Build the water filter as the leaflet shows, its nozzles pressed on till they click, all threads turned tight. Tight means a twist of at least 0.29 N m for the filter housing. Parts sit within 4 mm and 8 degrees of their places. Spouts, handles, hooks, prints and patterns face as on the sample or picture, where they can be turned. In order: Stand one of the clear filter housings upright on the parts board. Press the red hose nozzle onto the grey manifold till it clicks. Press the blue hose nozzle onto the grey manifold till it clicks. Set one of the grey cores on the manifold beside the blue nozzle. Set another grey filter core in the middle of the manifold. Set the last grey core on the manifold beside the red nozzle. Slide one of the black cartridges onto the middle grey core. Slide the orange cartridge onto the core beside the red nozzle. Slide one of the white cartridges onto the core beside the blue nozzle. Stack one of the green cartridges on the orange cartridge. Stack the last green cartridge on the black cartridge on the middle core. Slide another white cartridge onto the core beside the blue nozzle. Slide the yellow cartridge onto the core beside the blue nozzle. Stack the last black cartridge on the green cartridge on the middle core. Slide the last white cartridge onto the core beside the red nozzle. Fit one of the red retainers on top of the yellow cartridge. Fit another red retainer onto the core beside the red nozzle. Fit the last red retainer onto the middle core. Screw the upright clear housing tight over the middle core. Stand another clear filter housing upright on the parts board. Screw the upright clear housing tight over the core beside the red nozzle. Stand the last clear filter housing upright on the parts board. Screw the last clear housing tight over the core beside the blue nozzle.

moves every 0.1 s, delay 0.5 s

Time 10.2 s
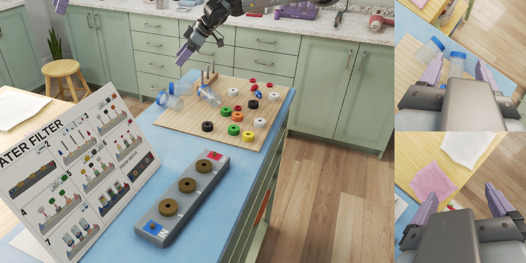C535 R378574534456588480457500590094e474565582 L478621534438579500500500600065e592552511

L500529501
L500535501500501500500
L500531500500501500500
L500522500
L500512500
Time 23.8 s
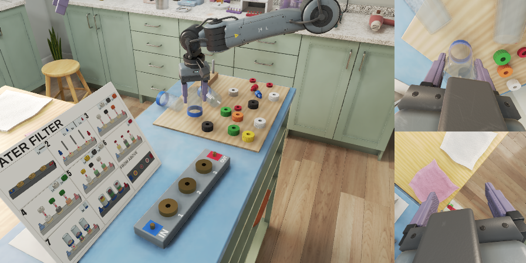C535 R378574534456588480457500590094e474565582 L493643494500600499598500520056e577562475

hold
L500501500500500500520
hold
hold
hold
hold
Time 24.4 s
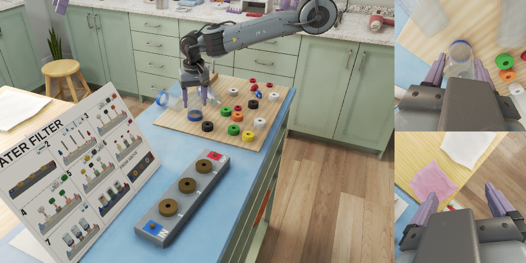C535 R378574534456588480457500590094e474565581 L493645494500600499598500520056e576562475

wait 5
L500500499
hold
hold
hold
hold
L501499501500501501500
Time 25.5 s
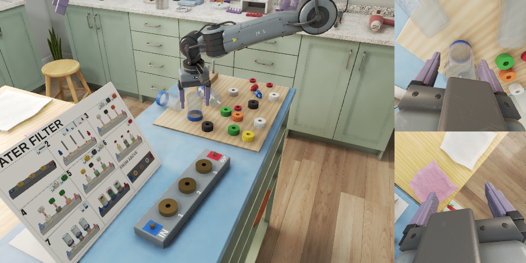C535 R378574534456588480457500590094e474565582 L493646494500600499598500520076e576562475

L501499501500501501470
hold
hold
L500500501
hold
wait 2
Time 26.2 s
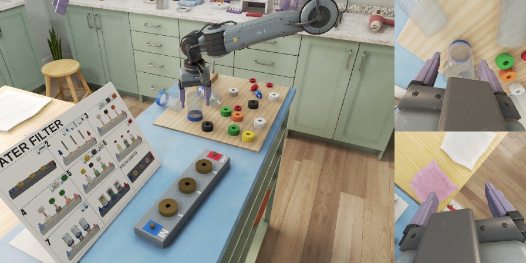C535 R378574534456588480457500590094e474565581 L494645494499600499598501519076e577562474

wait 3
L500490500
L500481500
L500485500
L500494500
L499499500
